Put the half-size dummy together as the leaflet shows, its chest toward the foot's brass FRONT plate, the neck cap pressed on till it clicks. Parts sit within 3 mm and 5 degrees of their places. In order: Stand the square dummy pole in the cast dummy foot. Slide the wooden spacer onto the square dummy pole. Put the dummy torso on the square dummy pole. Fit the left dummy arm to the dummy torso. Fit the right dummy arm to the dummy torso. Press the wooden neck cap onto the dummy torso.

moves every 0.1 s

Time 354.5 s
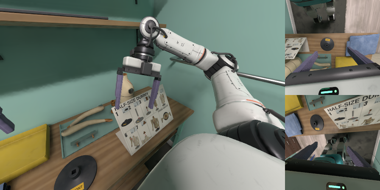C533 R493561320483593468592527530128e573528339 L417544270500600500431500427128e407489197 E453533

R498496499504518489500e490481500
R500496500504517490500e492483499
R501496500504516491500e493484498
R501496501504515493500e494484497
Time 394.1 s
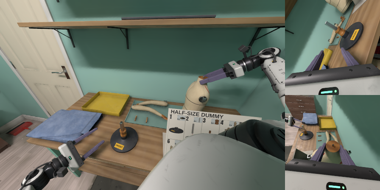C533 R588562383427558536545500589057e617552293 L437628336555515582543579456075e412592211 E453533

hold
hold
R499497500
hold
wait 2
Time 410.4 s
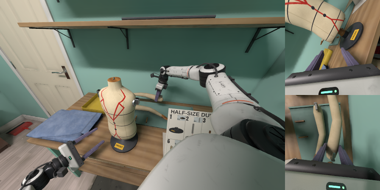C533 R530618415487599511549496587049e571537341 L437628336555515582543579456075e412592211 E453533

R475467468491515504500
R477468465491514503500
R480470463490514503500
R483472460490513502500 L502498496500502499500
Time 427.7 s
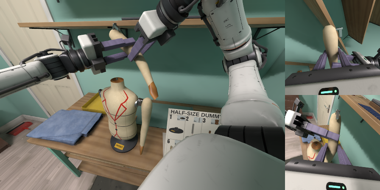C533 R493520350451563560566482573041e583520332 L491512356583487555521417448045e423524245 E453533

L500500500500500500490
L500500500500500500490
hold
hold
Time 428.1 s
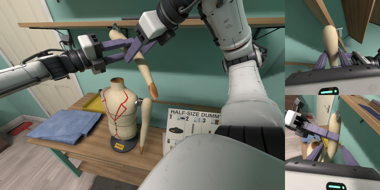C533 R493520350451562561566481573075e583520332 L491512356583487555521417448045e423524245 E453533

hold
R501499498
R507492492
R513485486499501500481
R519486487499503501500
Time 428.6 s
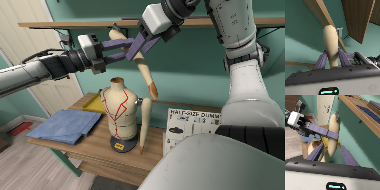C533 R495517347451562561566482572075e583519331 L491512356583487555521417448045e423524245 E453533

R523493494499506502500
R524507509498510503500
R524521522498513504500 L499500499500500501500
R524531530497516504500 L490500492500500502500e491491492
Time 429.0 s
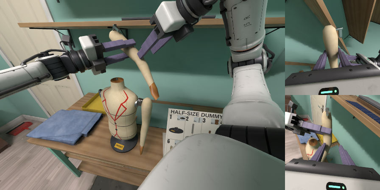C533 R504517347454561565574486565057e588524330 L491513357582488556523418448045e423524245 E453533

R526540534496518503500 L479495480499502502500
R526548534495519501500 L467490472499502501490
R532553536495521498500 L457488466500503501490
R526549533496519499500 L452501467500503505490
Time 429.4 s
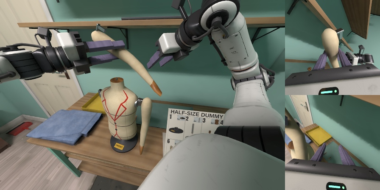C533 R516534362468562571590498543056e596538326 L478514348582497558535423446045e412517234 E453533

R524543527496518501500 L458515472501501508490
R525542524496518502500e510519490 L459519476504500511490e480495474
R524541522496518502500e508517491 L460523479505499513490
R523542520496518502500 L461528485505498514500
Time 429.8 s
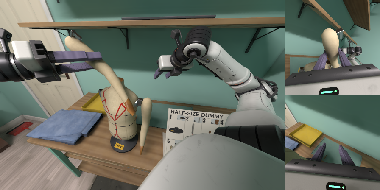C533 R525551372483566573598503520056e601547321 L462521338581506558546431444044e402515222 E453533

R523543519496518502500 L464532490506497515500
R523543518496517503500 L468534495507496516500
R522543517495517503500 L471535500508495515500
R522543515495517502500 L475537504509495515500
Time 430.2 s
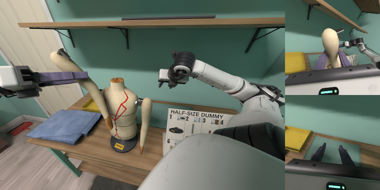C533 R536572381501571570599508490056e604550317 L446537335574519565565452440044e397518216 E453533

R521542514495517501500e499500501 L478538507509495515500
R520541513495518501500e498499504 L481537510508495514500
R519541512496518501500 L484536513509494514500
R519541511496517501500 L486536515509493514500
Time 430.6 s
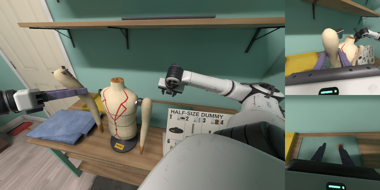C533 R545591387518576562593508463056e603548319 L437554339563524574577477441044e394526215 E453533

R519540510496517501500 L488535517509493513500
R518538510496517501500 L493532519509494512500
R517538509495517500500 L497528521508494510500
R516537508495517500500 L504520522505496507500
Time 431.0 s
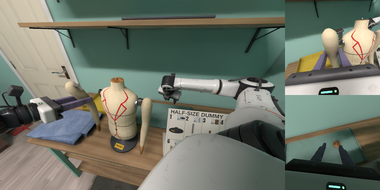C533 R554608392533580550580505440056e598544324 L434568347551524582585499447044e394537218 E453533

R516536508496517500500 L511511522503497504500
R516535508497516500500 L515505521e513501521
R514534507497514500500 L516502518e513498520
R512529507498510500500 L513500513e510499515
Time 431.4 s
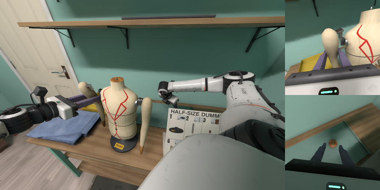C533 R560623395544582536562501422056e589541332 L440571356548524584586504449044e399539226 E453533

R510522506499506500500 L508499508e506501508
R507512503 L503499504
L502499501
hold
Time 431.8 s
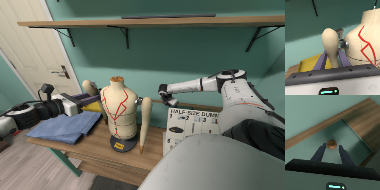C533 R563629397546583532558500418056e586541333 L442570359548524584586504450044e401538229 E453533

hold
hold
hold
L499500500498502502500
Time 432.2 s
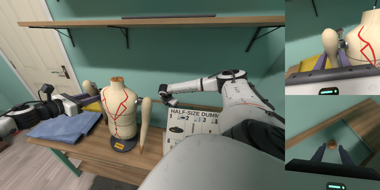C533 R563629397546583533558500419056e587541333 L442570359549524584586504449044e401538229 E453533

L498500500495504504500
L498500500493505505500
L498500500492506506500
L498501500491507507500
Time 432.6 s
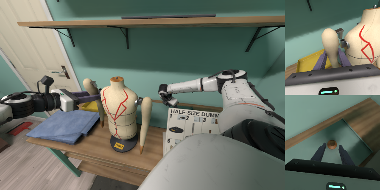C533 R563629397546583533558500419056e587541333 L441570359553535578582505443044e406531233 E453533

L499501499491507508500
L502502498491506508500
L503503498491506507500
L503502498493505505500
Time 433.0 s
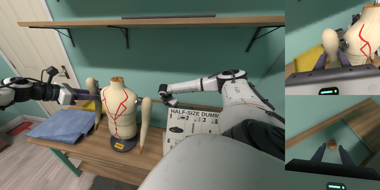C533 R563629397546583533558500419056e587541333 L442571358555551566575505434044e414526240 E453533

L502501498495504504500
L501501498497502503500
R500500500
hold
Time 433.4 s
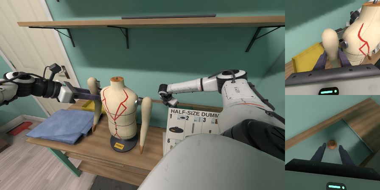C533 R563629397545583533558500419056e587541333 L442572357555557561572504431044e418525242 E453533

hold
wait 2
R503506502 L501501500
R506512505 L502503500
R508516506 L502505500
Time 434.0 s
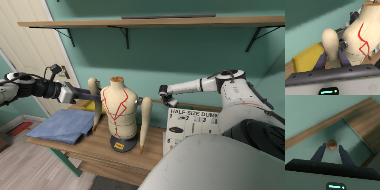C533 R565631398546583533558500419056e586541334 L443572357555557561572504431044e418525242 E453533

R508517507 L501506500
R507515506e496506502 L500507499e499502500
R506513505e498506501 L500507499e498502501
R506510504 L500508500e499503501
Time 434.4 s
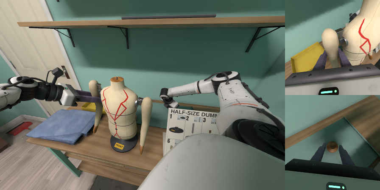C533 R568639400546583532558500418056e584544335 L443576357555557561572505431044e417527242 E453533

R504506503 L500509500
R502503501 L500510500
L500509500
L500507500
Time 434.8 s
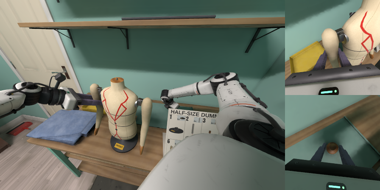C533 R569641401546583533558500419056e583544335 L443581357555557561572505431044e417529243 E453533

L500505500
L500503500
L500501500
hold
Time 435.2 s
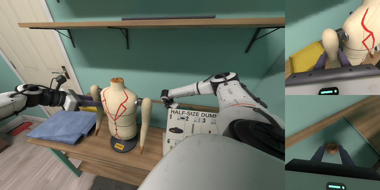C533 R569641401545583533558500419056e584544335 L443582357555556561572504431044e417530243 E453533

R500500500499500500460 L500500500500500500500
R500500500499500500460
R500500501500500500460
hold
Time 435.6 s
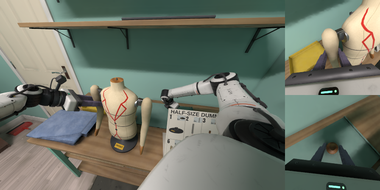C533 R569641401545583532558500419056e583544335 L443582357555556561572504431044e417531243 E453533

R500500500500500500460
R500500500500500500473
hold
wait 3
R498493499500499500500 L499501500500500499500
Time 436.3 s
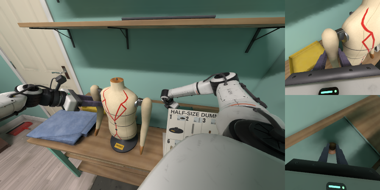C533 R569641401546583532558500419026e583544335 L443582357555556561572504431044e417530243 E453533

R496484498500498500500 L498502500499500498500
R490474495500494500500 L498502501499500498500
R483467491500490500500 L498502501499500498500
R477462487500486500500 L498502501499500498500
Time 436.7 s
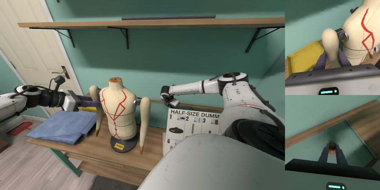C533 R564631399542583537565500424026e589543332 L442583357557555560572501431044e418533244 E453533

R472460485500483500500 L498502501499499498514
R470458483500482499500
R470458482500482499500 L500500500500500500500
R470458482499481500500 L500500500
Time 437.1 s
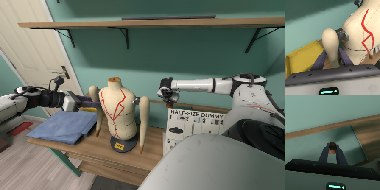C533 R552612392531583547583500444026e596543326 L441583358558555560573499431058e419535245 E453533

R471458482499481500500
R471457480500482500500
R470457480500482500500
R471458480499481499500
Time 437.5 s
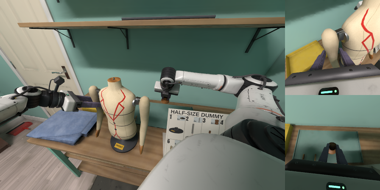C533 R539593383517583554595500470026e599543323 L441583358558555560573499431058e419535245 E453533

R471458479499481499500 L499499499
R470458479500482500500 L496496496
R470458478500482500500 L492493492
R470458478500482500500 L488490488
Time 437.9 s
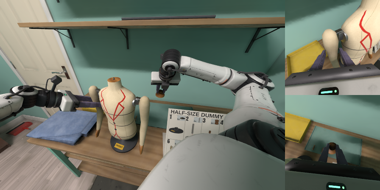C533 R526574374501582557600499498026e597541326 L440582356558555560573499431058e416533243 E453533

R471459477499482500500 L485489486
R470460477499482500500 L481492483
R470461477500482500500 L477497481
R469461477500482500500e482479510 L472502480
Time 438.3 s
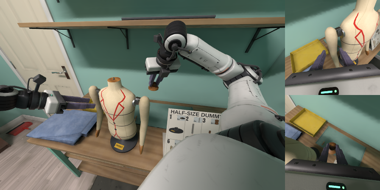C533 R513557364486583555597499526026e589535331 L431578349558555560573499431058e409529236 E453533

R468462477500482500500 L471506481
R467462477500481500500 L474508483
R465465477499481500500 L479506487e492503491
R462468478499482501500 L489504492e496500496
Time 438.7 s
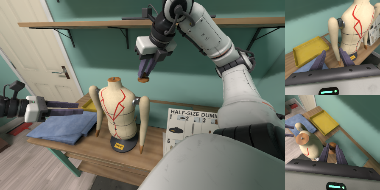C533 R499540354472583548586499552026e580524335 L420581341558555560573499431058e403530230 E453533

R459471479500482501500 Le500498500
R455476481500482501500
R454481484500482501500
R458490488500485500500 L499500500
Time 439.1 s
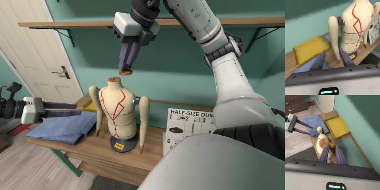C533 R480529345460583538568500573026e567515338 L419581341558555560573499431058e403530230 E453533

R467498492501489501500e481492502
R480504496501494501500e492497501
R491505498500497501500
R497504499
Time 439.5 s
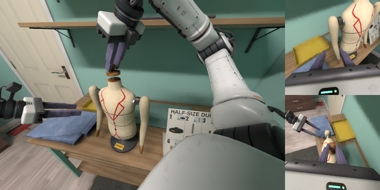C533 R470530343456583534560499580026e561513338 L419581341558555560573499431058e403530230 E453533

hold
hold
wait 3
R501500500
hold
